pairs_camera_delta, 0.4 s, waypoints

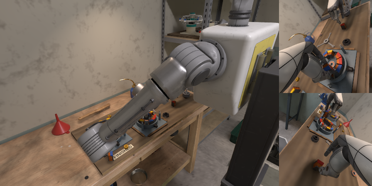R 258 30 1219, 5 88 46, -88 26 -41, 23, tips 14 23 134, 16 78 135, 7 47 80, -11 43 71. L 42 126 1002, 4 88 47, -7 48 -88, 11, tips 15 -32 134, 17 -69 135, 7 -48 68, -12 -47 60. Base. Camera 709, -4 -88 -47

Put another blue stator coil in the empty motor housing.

R: position x=+0 y=+3 z=+5 rotation rx=+0.4 ry=+1.2 rz=+0.6 grip=-1 thumb thumb_x=+0 thumb_y=+0 thumb_z=+0 index index_x=+0 index_y=+0 index_z=+0 middle middle_x=+0 middle_y=+0 middle_z=+0 ring ring_x=+0 ring_y=+0 ring_z=+0 | L: position x=+1 y=+3 z=+1 rotation rx=+0.0 ry=-0.5 rz=-0.4 grip=-11 thumb thumb_x=+1 thumb_y=-13 thumb_z=-4 index index_x=+2 index_y=+12 index_z=-4 middle middle_x=+0 middle_y=+0 middle_z=+1 ring ring_x=+0 ring_y=+1 ring_z=+0 | base forward=+0 left=+0 turn_left=+0.0
